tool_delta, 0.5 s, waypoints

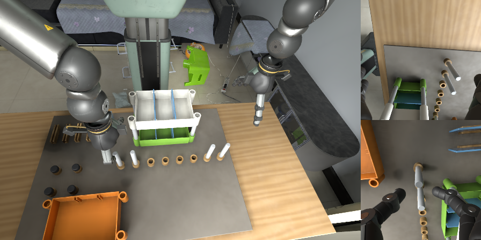R -164 537 248, -1 100 4, -12 -4 99, 40, tips 0 -33 145, 23 103 129, 0 25 146, -23 101 130. L 281 474 417, 0 100 0, 12 0 -99, 126, tips 0 89 136, 23 -88 138, 0 -88 138, -23 -88 138. Base. Camera 1458, 7 82 56, 100 -9 0

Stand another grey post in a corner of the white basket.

R500500508500500500497t500505500i500500500m500499501r500499500 L500500499500500499500t500500499i500500499m500500500r500499500 B500500500
